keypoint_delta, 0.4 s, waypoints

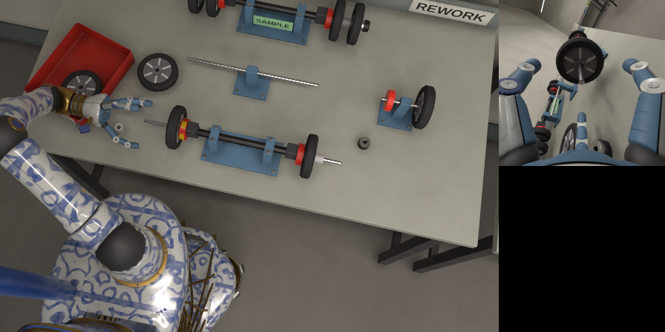R -297 1208 520, 97 6 -22, -6 100 2, 131, tips 0 -74 147, 64 37 146, -64 37 147. Base. Camera 1293, 0 95 30, 100 0 0

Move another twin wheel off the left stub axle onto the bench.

R570503483497490500504500499t500500500i500500500m500500500
